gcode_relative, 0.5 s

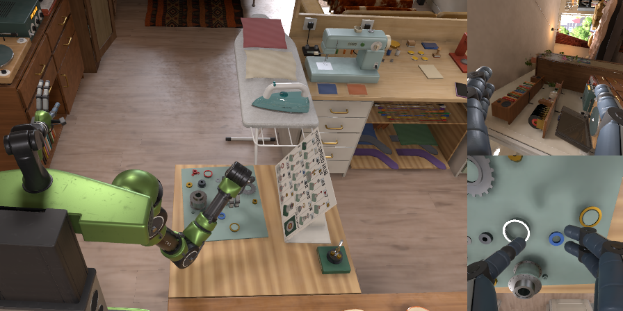R 462 -497 846, -1 0 -100, -98 -20 1, 49, tips 0 -34 145, 12 32 147, -12 32 147. L 642 220 1175, 95 0 32, 32 0 -95, 126, tips 0 75 145, 12 -74 147, -12 -74 147. Base. Camera -622 -440 2203, 70 -3 -71, 3 -100 7

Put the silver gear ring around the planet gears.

T1 G91 G1 X29.9 Y12.2 Z-36.2 A0.2 B-0.2 C3.8 S48.8
